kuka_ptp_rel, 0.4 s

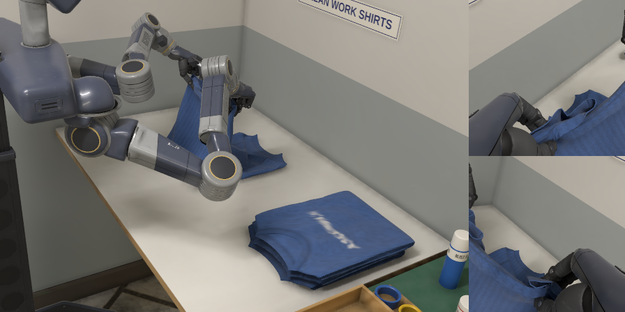R joints 38 77 -60 101 61 -78 39, 546 -84 1033, 10 25 -96, 94 29 17, 0, tips 19 41 123, 25 54 126, 5 47 123, -10 43 56, -22 42 51. L joints -47 95 76 101 -49 -94 -61, 546 132 1032, 10 -25 -96, -95 28 -17, 0, tips 16 -43 122, 19 -58 126, 5 -54 125, -10 -43 56, -22 -42 51. Torso joints 508. Base. Camera -310 -1312 1692, 51 72 -47, 83 -55 7

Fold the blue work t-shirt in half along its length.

R: PTP_REL {A1 -2.16, A2 -0.79, A3 -0.76, A4 -6.36, A5 1.00, A6 1.26, A7 -3.26}
L: PTP_REL {A1 2.99, A2 -1.42, A3 2.02, A4 -6.00, A5 0.18, A6 1.64, A7 2.62}
